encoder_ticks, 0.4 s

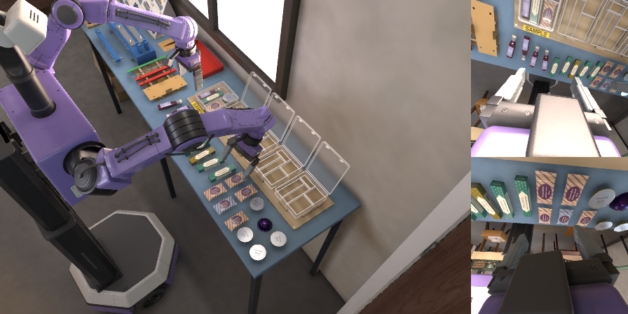R joints 129 26 12 81 3 -96 26, 473 -334 129, -48 6 -88, 12 -98 -13, 94. L joints 141 -9 34 73 9 -84 61, 531 -4 271, 0 0 -100, 0 -100 0, 94. Torso joints 740. Base. Camera 29 -897 1186, 36 46 -81, 78 -63 -1
3513,2347,2182,2970,2088,951,2339,94,3658,1951,2434,2875,2149,1092,2747,94,740,0,0,2048

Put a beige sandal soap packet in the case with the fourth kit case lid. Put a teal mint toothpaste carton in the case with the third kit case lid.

3419,2486,2366,2850,1925,856,2553,94,3657,1951,2434,2875,2148,1092,2747,94,740,0,0,2048
